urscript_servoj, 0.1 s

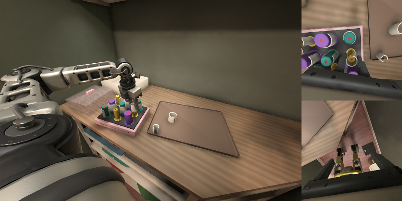R joints 123 41 -88 118 -57 98 -100, 317 -126 270, 0 0 -100, 0 -100 0, 110. L joints 78 94 -74 117 -91 86 30, 350 426 114, 14 1 -99, 10 -99 0, 30. Torso joints 403. Base. Head 44 34. Camera 103 61 436, 60 58 -56, 70 -72 0
servoj([2.1439, 0.7126, -1.5436, 2.0540, -0.9950, 1.7147, -1.7515]) # right
rq_move(0) # right
servoj([1.3537, 1.6404, -1.2836, 2.0501, -1.5947, 1.5020, 0.5164]) # left
rq_move(186) # left
set_torso([0.403])
set_base([0.000, 0.000, 0.0000])
set_head([0.7706, 0.5913])

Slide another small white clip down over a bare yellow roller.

servoj([2.1438, 0.7117, -1.5436, 2.0525, -0.9948, 1.7153, -1.7518]) # right
servoj([1.3092, 1.6421, -1.3207, 2.0523, -1.6281, 1.4297, 0.5198]) # left
rq_move(194) # left
set_base([0.000, 0.000, 0.0003])
